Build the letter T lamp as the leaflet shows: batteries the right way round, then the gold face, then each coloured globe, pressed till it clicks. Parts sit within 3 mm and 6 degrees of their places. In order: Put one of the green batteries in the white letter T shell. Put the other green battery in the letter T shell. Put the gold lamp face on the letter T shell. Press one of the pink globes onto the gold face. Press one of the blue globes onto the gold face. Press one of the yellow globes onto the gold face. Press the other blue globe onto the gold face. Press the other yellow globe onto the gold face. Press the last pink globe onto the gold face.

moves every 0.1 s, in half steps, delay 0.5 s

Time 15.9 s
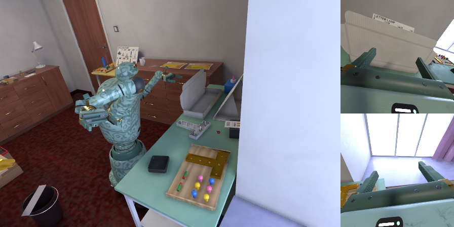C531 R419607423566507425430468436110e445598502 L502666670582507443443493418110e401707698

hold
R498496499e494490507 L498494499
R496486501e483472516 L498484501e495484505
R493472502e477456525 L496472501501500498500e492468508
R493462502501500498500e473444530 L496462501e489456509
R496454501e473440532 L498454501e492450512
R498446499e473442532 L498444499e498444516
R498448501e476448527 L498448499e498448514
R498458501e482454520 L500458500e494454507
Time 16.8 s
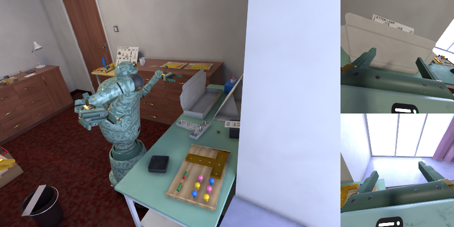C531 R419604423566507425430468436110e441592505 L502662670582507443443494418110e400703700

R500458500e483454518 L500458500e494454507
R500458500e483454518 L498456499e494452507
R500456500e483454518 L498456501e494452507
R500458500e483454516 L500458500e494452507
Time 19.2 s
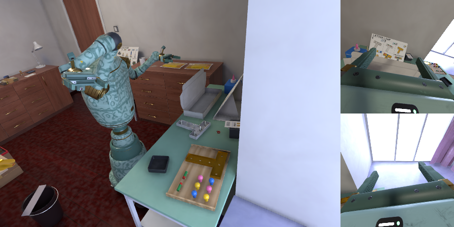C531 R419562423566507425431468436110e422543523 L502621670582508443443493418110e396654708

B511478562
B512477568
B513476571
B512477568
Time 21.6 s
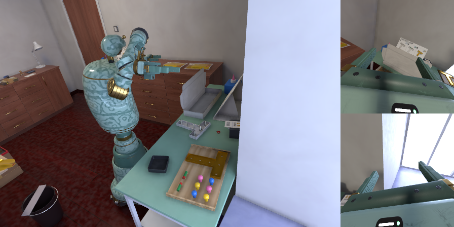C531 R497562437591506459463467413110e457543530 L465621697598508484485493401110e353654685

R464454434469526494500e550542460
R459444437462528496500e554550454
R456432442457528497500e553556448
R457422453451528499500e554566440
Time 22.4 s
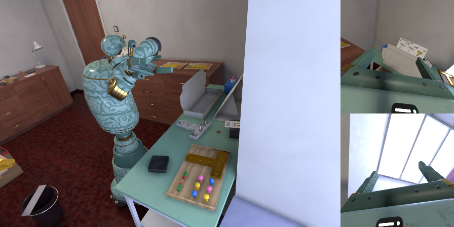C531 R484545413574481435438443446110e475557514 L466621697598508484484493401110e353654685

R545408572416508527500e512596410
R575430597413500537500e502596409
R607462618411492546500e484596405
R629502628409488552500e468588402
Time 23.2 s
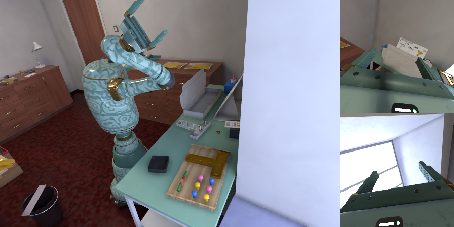C531 R495509431579447469462418543110e484594480 L466621697598508484485493401110e353654686

R538560614390492530500e406496419
R575632645399474553500e412490435
R579694635413462570500e415482446
R555734602429456578500e414476458
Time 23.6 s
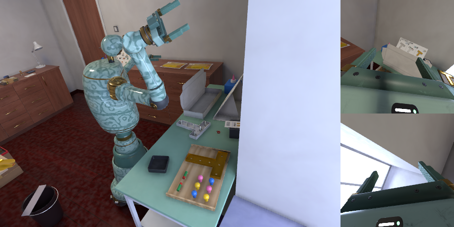C531 R512515449593464495487456589110e471606458 L466621697598508484484493401110e353654685

R521754566446456583500e421470464
R498748529462464581500e438474475
R492726498470478571500e466490487
R498700477474492557500e495506496
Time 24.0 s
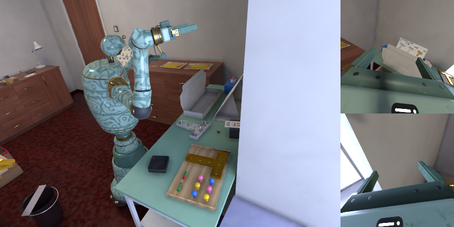C531 R526541475597507523476521595110e451604444 L466621697598508484485493401110e353654685

R501682467472498548500e514516502
R495668465470500544500e522518504
R485656465470498542500e521518506
R475644464471496540500e520516503
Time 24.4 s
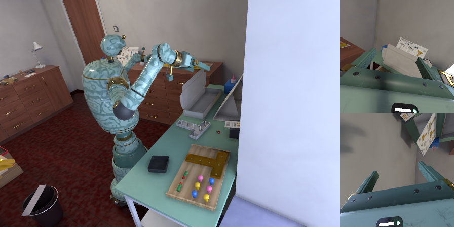C531 R529593482568565533441523577110e438599439 L465621697598508484484493401110e353654685

R466632464471496538500e517516507
R460622464472496536500e515516506
R456608465473494532500
R454596465475492531500
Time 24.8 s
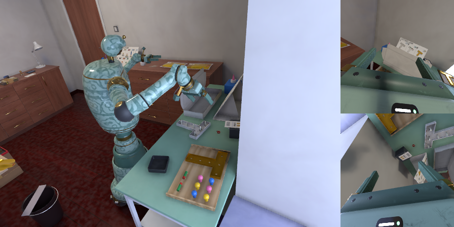C531 R527630475541589518433517572110e440602439 L466621697598508484485493401110e353654685

R452584464478492529500
R454572465478494527500
R455560469481494524500
R458550470482494520500
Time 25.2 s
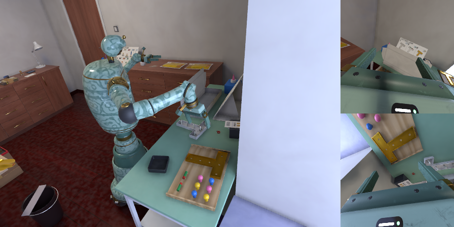C531 R519657467516599500426512567110e444606440 L466621697598508484485493401110e353654685

R462542473485494519500
R467534477487494517500e506506502
R472528480488494513500e504504501
R479520484491496510500e502502501
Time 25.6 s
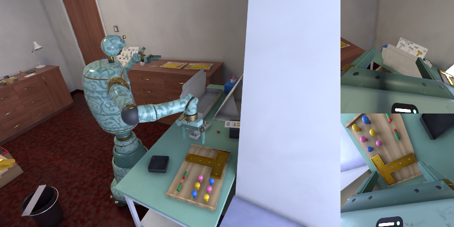C531 R509674460496599485421506561110e445608441 L466621697598508484485493401110e353654685

R484514489494498507500e502502501
R489508493496498505500e500500500
Re501500498
R498500499
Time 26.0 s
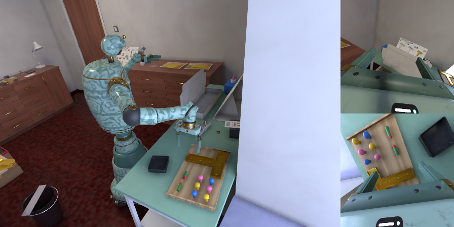C531 R502682455484595474418502557110e446610442 L466620697598508484484493401110e353654685

hold
hold
hold
R501496498500496500500
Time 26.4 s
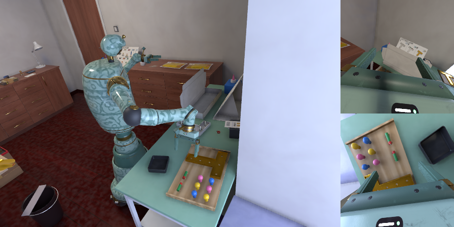C531 R499684453481594472417500556110e447610442 L466621697598508484485493401110e353654685

R501498498500490500500
R501518498500484500500
R501538498500480500460
R502538499501482498460
R500528500501488498460
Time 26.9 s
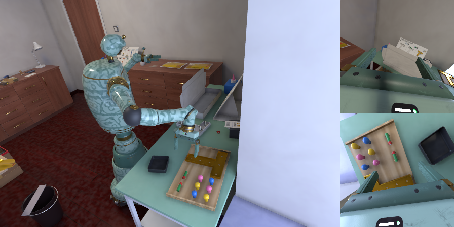C531 R499684453481594471416500555110e447610442 L466621697598508484485493401110e353654685

R498514499500494500460
R498502499500498500462
R500498500
hold
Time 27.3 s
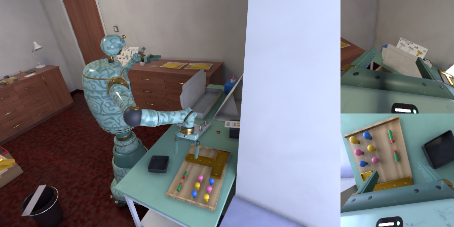C531 R500690453485594469410500543076e447611442 L466621697598508484485493401110e353654685

hold
hold
R495518488
R490540477498502499500
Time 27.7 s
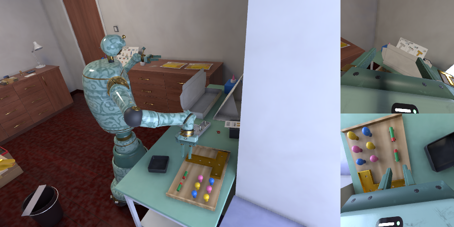C531 R500692453486594469409500541030e447611442 L466621697598508484485493401110e353654685

R485558465
R482568460
R485568465
R488560474
R492542483
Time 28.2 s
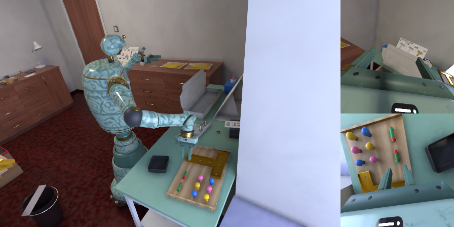C531 R499696450486594469409500542030e447612442 L466621697598508484484493401110e353654685

R496526493
R499512498
R499502498500502500500
hold
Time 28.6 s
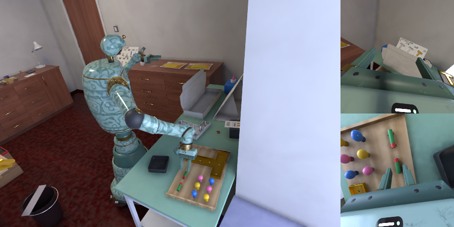C531 R495710443485594468409500542030e448616443 L466621697598508484485493401110e353654685

R500500500500500500470
hold
hold
hold
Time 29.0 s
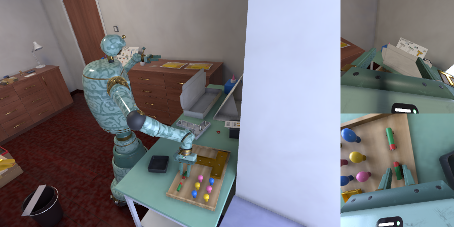C531 R495714442486594468409500542030e449617443 L466621697598508484485493401110e353654685

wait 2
R500486500
R501470504
R504446522505502497500
R513432545510504494500
R522444572516506494500
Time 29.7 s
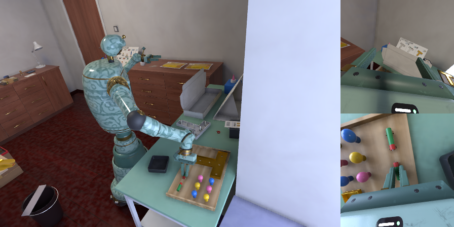C531 R495714442485594468409500542012e449617444 L466621697598508484485493401110e353654685

R528466595519506493500
R530484603519506493500
R530492603519508493500
R530496603517508492500
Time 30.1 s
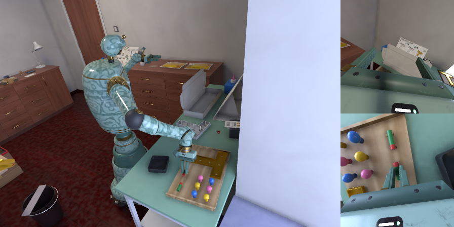C531 R496706445487595471410501543012e446612442 L466621697598508484485493401110e353654685

R530498603512508493500
R530498603507508496500e548528536
R530498602504508499500e554528544
R529498601500506500500
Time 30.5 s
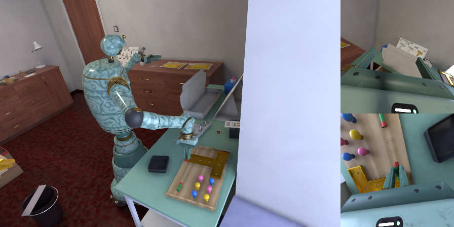C531 R502699465492598483412500547012e450615444 L466621697598508484485493401110e353654685

R527500600498506501500
R527498599495508503500
R526498596490508506500
R526498596487508509500
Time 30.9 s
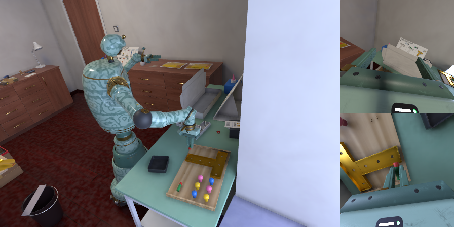C531 R509699487495599491415500553012e460621451 L466620697598508484485493401110e353654685

R525502598485506510500
R524506596482506512500
R522512589482506512500
R514518564487506509500
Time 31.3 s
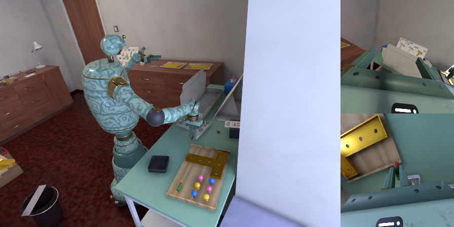C531 R516699509492599489418500557012e473628466 L466621697598508484485493401110e353654685

R507522535493504504500
R503516511
R499506502500500500500
hold
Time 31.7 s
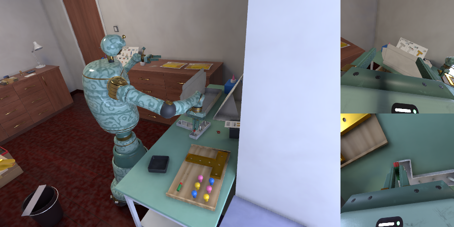C531 R522700530482596478421500562012e486631492 L466621697598508484485493401110e353654685

hold
R502518499
R505536497
R504536499
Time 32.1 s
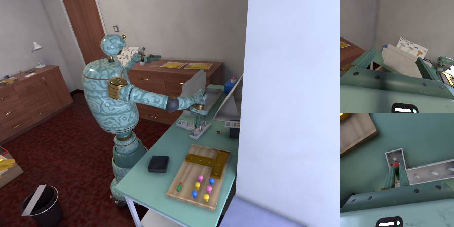C531 R524703536479594473423501564012e487633501 L466621697598508484485493401110e353654685

R502526501
R500514500
hold
hold
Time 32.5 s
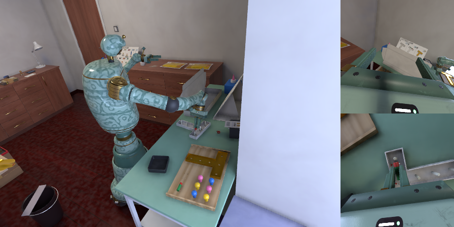C531 R524707536478594473423500564012e487635503 L466621697598508484485493401110e353654685

hold
R500508500
R499518502
R498524501
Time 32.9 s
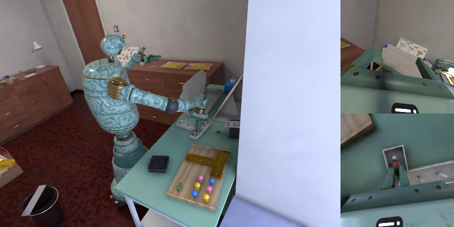C531 R524711536479594473423500564012e486637504 L466621697598508484485493401110e353654685

R498524499
R500518500
R500512500
hold
hold
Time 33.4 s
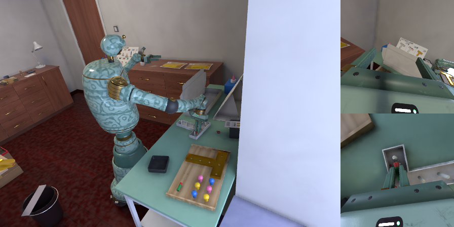C531 R524714537478594473423500564012e486638506 L466621697598508484485493401110e353654685

R498506499
R498500499500500500510
hold
R500496500
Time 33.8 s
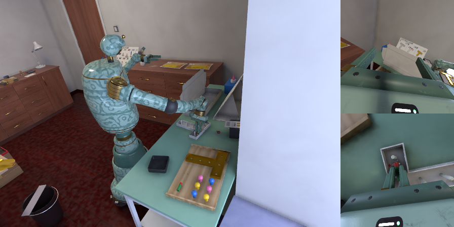C531 R524715537478594473423500563012e485639507 L465621697598508484484493401110e353654685

R500484500
R499468496
R492448475499498502500
R484436452497496503508
R477448425495496505500
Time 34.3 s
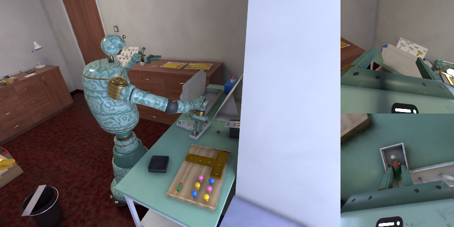C531 R524715537478594473423500563022e485639506 L466621697598508484485493401110e353654685

R473466408494494507500
R469480400494494507500
R467488400492494506500
R468494396492492506500
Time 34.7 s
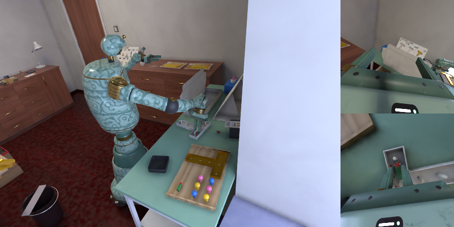C531 R523707533478594472422500563024e486634497 L466621697598508484484493401110e353654685

R468496396492492506500
R468494398492494506500
R469494400492494506500
R470494398492494506500
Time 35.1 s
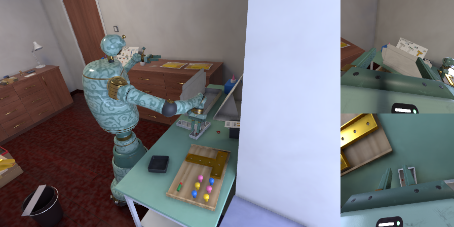C531 R517700514477592468420500559030e481629479 L466621697598508484484493401110e353654685

R468494398492492506500
R468494398493492504500
R469496400493494504500
R471494401491494504500
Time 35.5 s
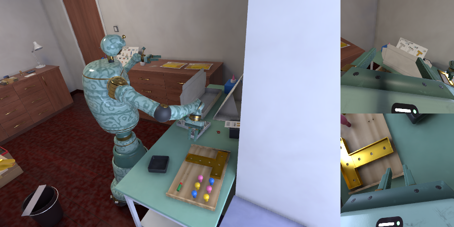C531 R510699492475589462416500555030e473626465 L466621697598508484484493401110e353654685

R470494398491492504500
R468498398493492504500
R469502400493494504500
R470508403493494504500
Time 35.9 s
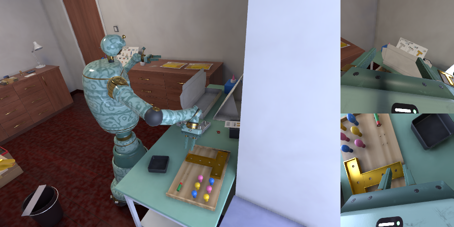C531 R503698470474586456414500550030e463622453 L466621697598508484484493401110e353654685

R471516409493494502500
R477522432493494502500
R486524461
R494516484498498499500
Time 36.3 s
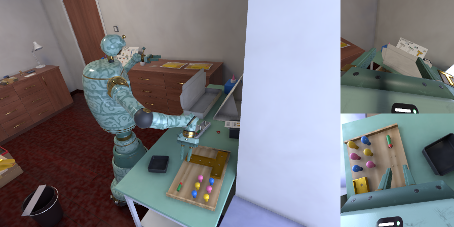C531 R495698448474582449411499546030e453617446 L465621697598508484484493401110e353654685

hold
hold
hold
R495512488
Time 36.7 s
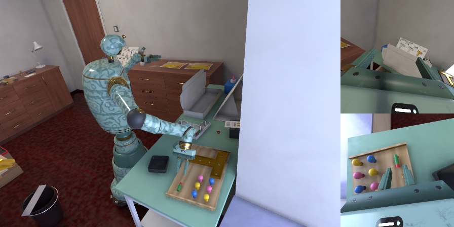C531 R490701432474579445409499542030e449616443 L465620697598508484484493401110e353654685

R490528477
R488540470500502500500
R487542472
R491534481
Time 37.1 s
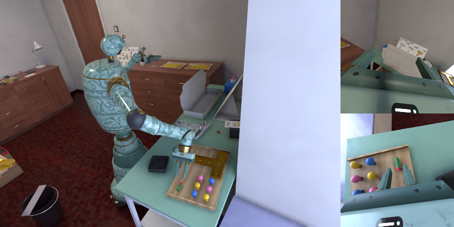C531 R489703430474579444409500541030e449616443 L465621697598508484485493401110e353654685

R494522490
R497508495
hold
hold
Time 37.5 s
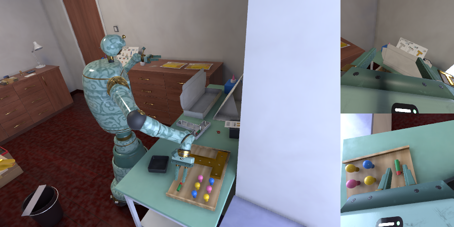C531 R487709425473579444409499542030e450618444 L466621697598508484484493401110e353654685

R500500500501500498469
hold
hold
hold
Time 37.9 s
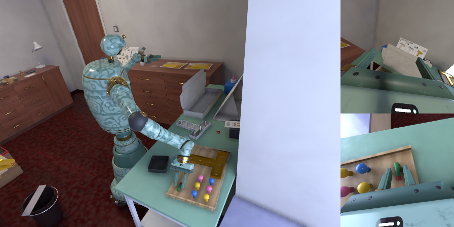C531 R486713423474579444409499542030e450620445 L466621697598508484485493401110e353654685

hold
hold
R500486500
R501470502499498502500
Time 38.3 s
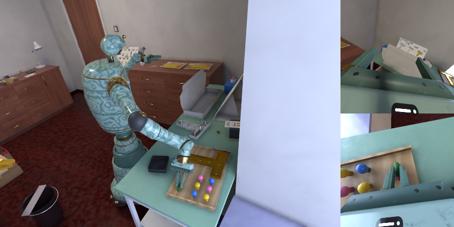C531 R486714423474579444409500542012e450619444 L466621697598508484485493401110e353654685

R506450516498490501500
R514436531495478503500
R521446543493470502500
R524468548491466502500
R526484550491462502500
R525490552491462502500
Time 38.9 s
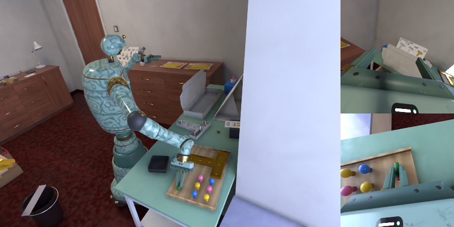C531 R486709424475579444409500541012e448616443 L466621697598508484485493401110e353654685

R525492552491462502500
R527494553492462500500
R527498555494462498500
R526498557494462498500
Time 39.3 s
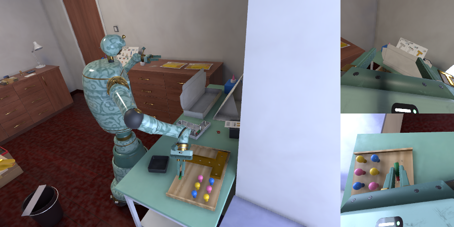C531 R491700433488575435402500518012e447615442 L466621697598508484485493401110e353654685

R526498557494462498500e519512513
R526498557494462498500
R528500557494462498500
R526500557494462498500
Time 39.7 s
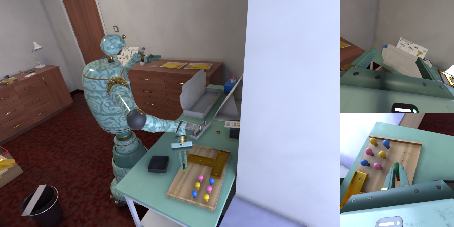C531 R497698445507571430401500490012e450617444 L466621697598508484485493401110e353654685

R526500559497462497500
R527498561499462498500
R527498561499462498500
R527500561499460498500
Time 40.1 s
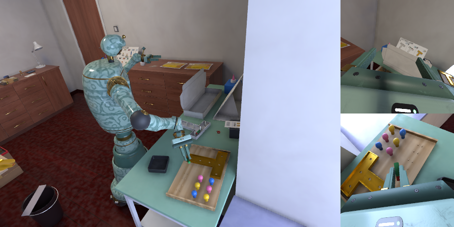C531 R503698457528568432408499462012e453620447 L466621697598508484485493401110e353654685

R525500561499460498500
R523500562501462498500
R523500562500462500500
R524498563500460500500
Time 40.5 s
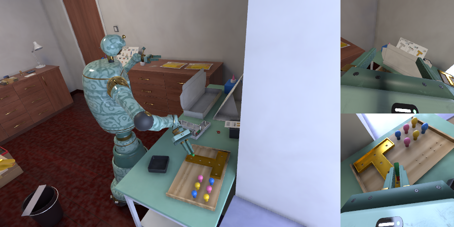C531 R510698470547566441422499437012e456623449 L466621697598508484485493401110e353654685

R524498563502460501500
R522500564502462501500
R522500564501462502500
R522500564503460503500e512494508
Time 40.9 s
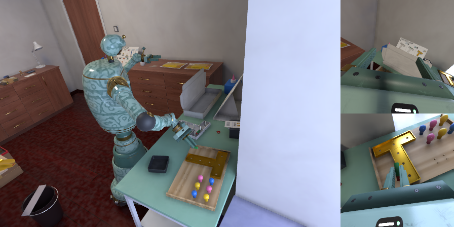C531 R515698484563565456443499418012e458625451 L466621697598508484485493401110e353654685

R520500563503460503500
R520500563501462504500
R520500563501462504500
R518500563501462504500
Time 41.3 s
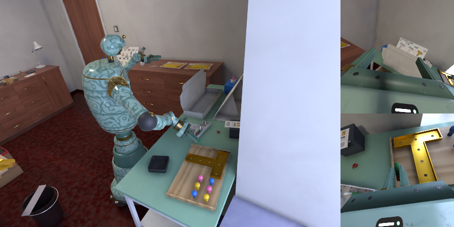C531 R521698498572565476469499405012e460626452 L466621697598508484485493401110e353654685

R518498563500462506500
R518498563500462508500
R517500560500462506500
R515502560500462506500
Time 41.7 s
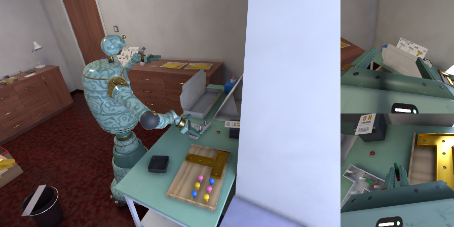C531 R526698512574567498498499400012e463625454 L466621697598508484485493401110e353654685

R514500562498462508500
R514502562496462507500
R515504560496462507500
R515506560496462507500e541474546
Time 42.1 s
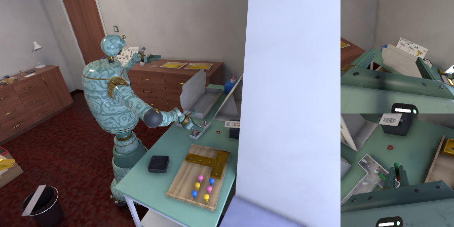C531 R530698525568571518526499404012e467625458 L466621697598508484485493401110e353654685

R513510558496462507500
R513514553494464507500
R508518539496472505500
R504518522498482501500
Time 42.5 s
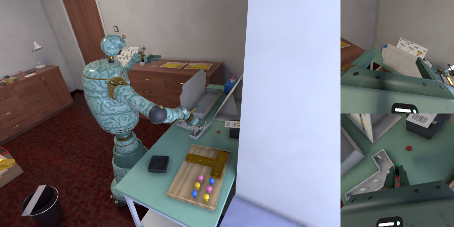C531 R533699539557575535553499415012e474623465 L466621697598508484485493401110e353654685

R502512509498490499500
hold
hold
hold
